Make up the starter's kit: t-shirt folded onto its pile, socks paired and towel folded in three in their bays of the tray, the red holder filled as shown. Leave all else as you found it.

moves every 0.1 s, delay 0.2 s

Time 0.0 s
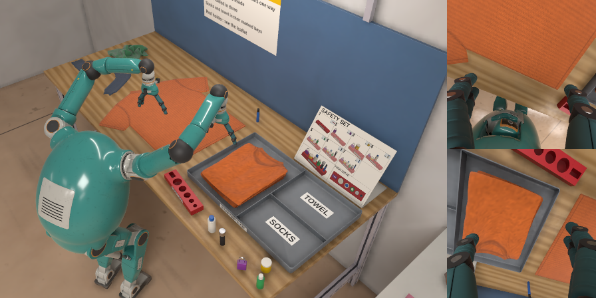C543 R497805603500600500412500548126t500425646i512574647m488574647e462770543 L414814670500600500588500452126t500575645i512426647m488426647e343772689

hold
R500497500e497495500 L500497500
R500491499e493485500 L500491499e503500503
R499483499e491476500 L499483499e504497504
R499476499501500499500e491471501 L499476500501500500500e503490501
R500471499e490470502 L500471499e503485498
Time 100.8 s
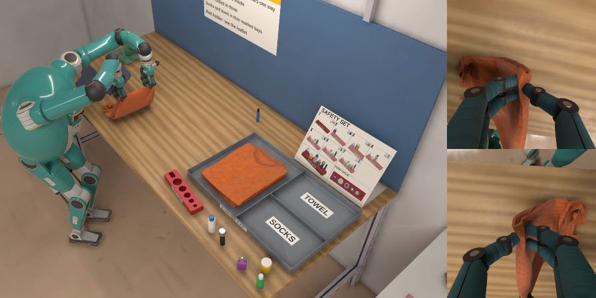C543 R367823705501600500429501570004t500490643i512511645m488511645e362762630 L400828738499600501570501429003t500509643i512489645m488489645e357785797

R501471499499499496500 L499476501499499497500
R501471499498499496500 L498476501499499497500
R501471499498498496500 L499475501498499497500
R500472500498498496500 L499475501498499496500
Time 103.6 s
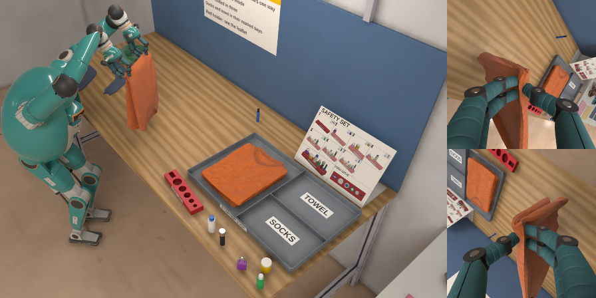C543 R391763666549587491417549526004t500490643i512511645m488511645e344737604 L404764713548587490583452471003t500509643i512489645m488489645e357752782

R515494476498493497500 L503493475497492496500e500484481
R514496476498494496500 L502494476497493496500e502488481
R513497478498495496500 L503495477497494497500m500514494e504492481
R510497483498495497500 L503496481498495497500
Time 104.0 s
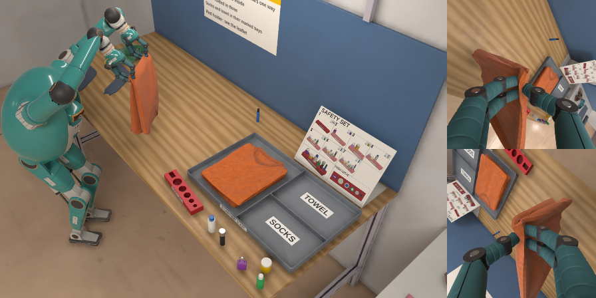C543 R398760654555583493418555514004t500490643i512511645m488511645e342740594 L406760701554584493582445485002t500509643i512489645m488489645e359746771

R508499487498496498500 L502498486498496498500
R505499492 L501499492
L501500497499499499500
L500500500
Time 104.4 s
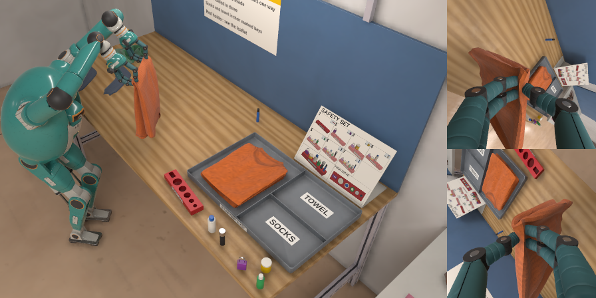C543 R402760648557582494419557509004t500490643i512511645m488511645e341741589 L407759695557582494582443491002t500509643i512489645m488489645e361744766

hold
hold
hold
hold
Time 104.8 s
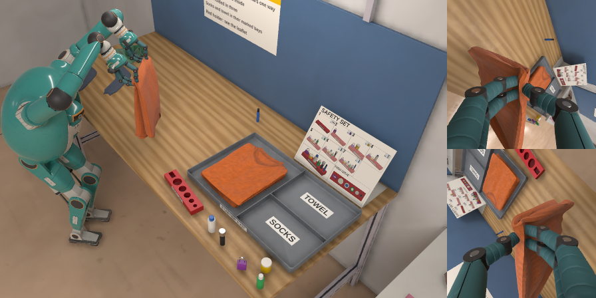C543 R402759648557582494419558509004t500490643i512511645m488511645e341742589 L407759695557582494581442492002t500509643i512489645m488489645e361744765

hold
B500499501
B501497502
B502494503
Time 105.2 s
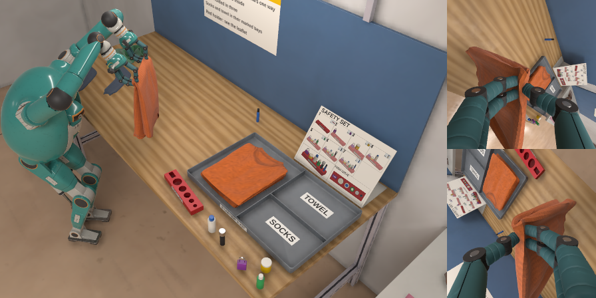C543 R402759648557582494419558509004t500490643i512511645m488511645e341742589 L407759695557582494581442492002t500509643i512489645m488489645e361744765

B503493503
B504491504
B504490505
B505488507
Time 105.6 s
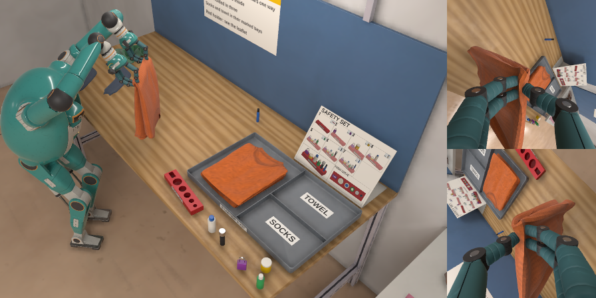C543 R403759647557582494419558508004t500490643i512511645m488511645e342742587 L408759693557582494581442492002t500509643i512489645m488489645e361744764

B505487508
B506485508
B507483508
B508482509
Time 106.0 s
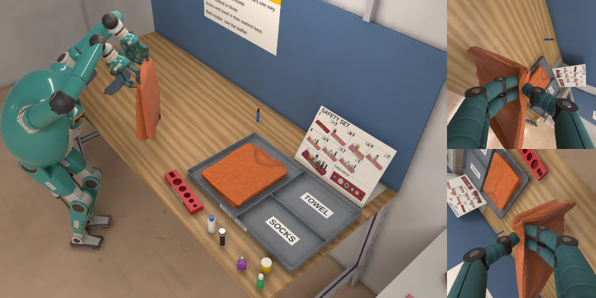C543 R406759644557582495418558506004t500490643i512511645m488511645e346742583 L409759691557582495582442494002t500508643i512489645m488489645e361744760

B508481511
B508479511
B509477512
B510476513
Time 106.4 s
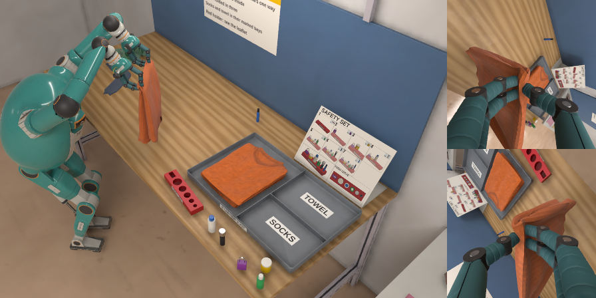C543 R409759639557582497418558504004t500490643i512511645m488511645e351742577 L411759686558582497582442497002t500508643i512489645m488489645e361744754

B510475513
B511474514
B512472515
B512471515
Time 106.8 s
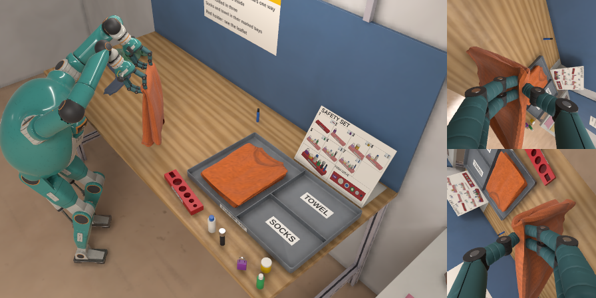C543 R414759633558582499418558501004t500490643i512511645m488511645e358742569 L414759680558582499582442500002t500508643i512489645m488489645e361744747

B512470516
B513469517
B513468517
B514467517
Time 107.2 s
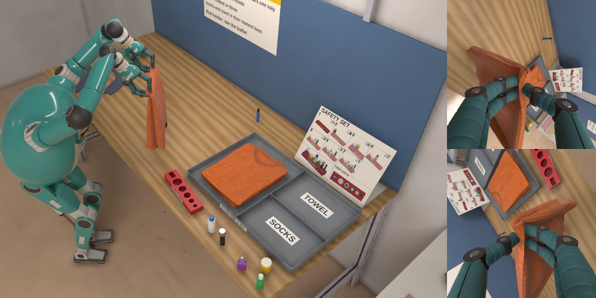C543 R421759627558582502418558497004t500490643i512511645m488511645e368742560 L418759673558582502582442504002t500508643i512489645m488489645e362744737

Rm500486494 B514466518
B515465519
B515464519
B515463519
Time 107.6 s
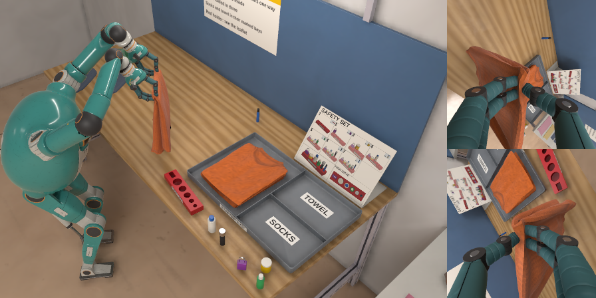C543 R428759619557582505419558492004t500490643i512511645m488511645e379742550 L424759666557582505581442508002t500508643i512489645m488489645e364744727

B515463520
B516462520
B516461520
B516461520
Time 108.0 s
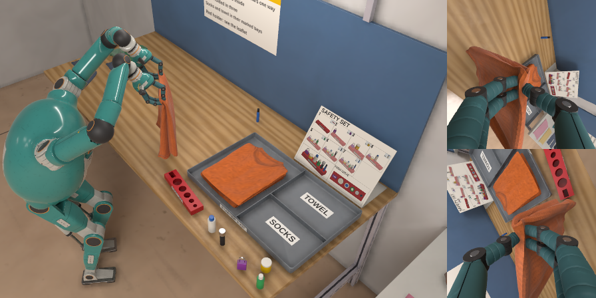C543 R437759612557582509419558487004t500490643i512511645m488511645e392742540 L429759658557582509581442513002t500508643i512489645m488489645e366744715

B516461521
B517461521
B517461521
B517460521
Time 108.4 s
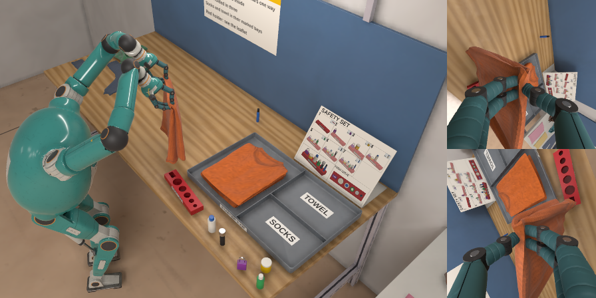C543 R447759604556582512420558482004t500490643i512511645m488511645e406742529 L436759650556582512580442518002t500508643i512489645m488489645e370744703

B517460521
B517460521
Li500513494 B516460522
B516460522
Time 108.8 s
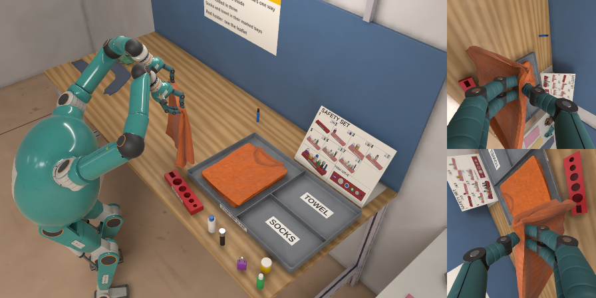C543 R458759597555582516422558477004t500490643i512511645m488511645e422742520 L444759642555582516578442523002t500508643i512489645m488489645e374744691

B517460521
B517460520
B516461521
B516462521
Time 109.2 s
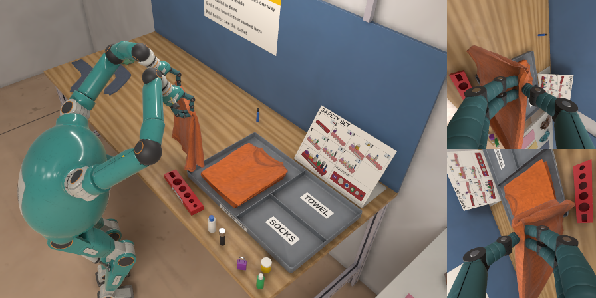C543 R469759591554582520423558472004t500490643i512511645m488511645e438742512 L452759635554582520577442529002t500508643i512489645m488489645e379744679

B516462520
B516462520
B516463520
B515463519
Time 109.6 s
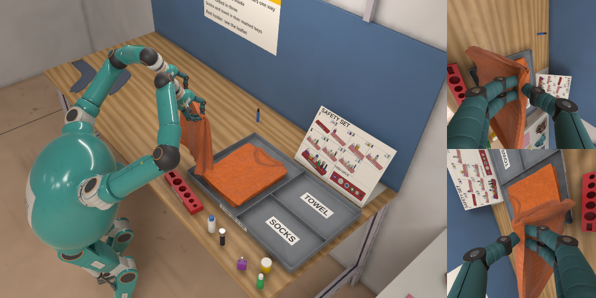C543 R480759586553582523425558467004t500490643i512511645m488511645e454742505 L460759629553582523575442533002t500508643i512489645m488489645e385744668

B515464519
B515465519
B514466518
B514466518
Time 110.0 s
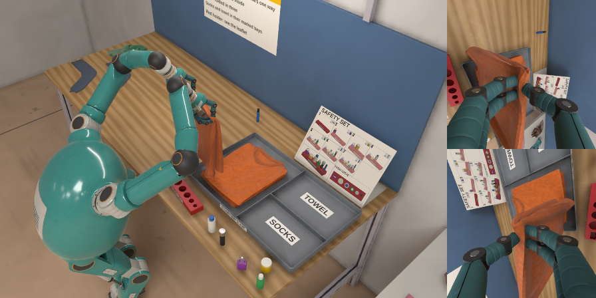C543 R490759581551582526427558463004t500490643i512511645m488511645e470742499 L469759623551582526572442538002t500508643i512489645m488489645e391744657

B514468517
B513469517
B512470516
R499500500 B512470515
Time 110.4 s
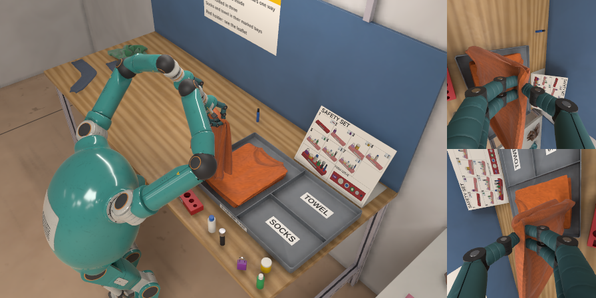C543 R501759578550582529429558459004t500490643i512511645m488511645e485742494 L477759618550582529570442542002t500508643i512489645m488489645e397744649

B511472515
B511473514
B511475513
B510476513
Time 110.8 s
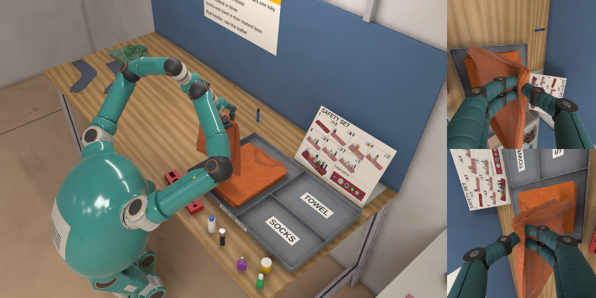C543 R509759575548582531431558456004t500490643i512511645m488511645e498742491 L483759614548582531568442545002t500508643i512489645m488489645e402744641

B509477512
B509479511
B508480511
B507482510
